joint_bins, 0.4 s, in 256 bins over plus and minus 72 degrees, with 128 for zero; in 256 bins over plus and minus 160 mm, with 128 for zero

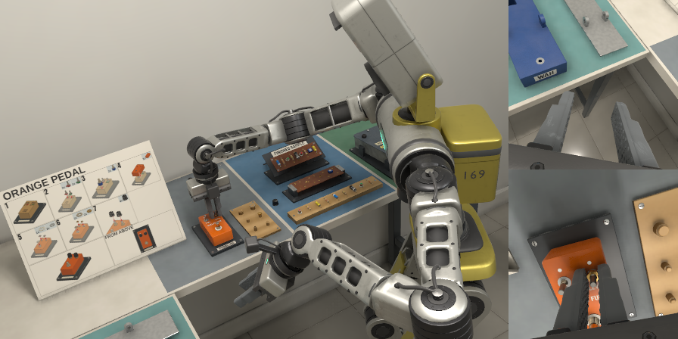R joints 67 17 -57 60 -122 100 97, 567 -146 59, 0 0 -100, -89 -45 0, 11. L joints 83 84 -90 137 -136 55 60, 438 277 162, 73 -10 -68, -14 -99 0, 39. Torso joints 431. Base. Camera 255 1098 982, 12 -84 -53, -99 -6 -14

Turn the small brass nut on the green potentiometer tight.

126 127 132 128 124 129 165 19 128 128 128 128 128 128 128 91 128 128 128 128
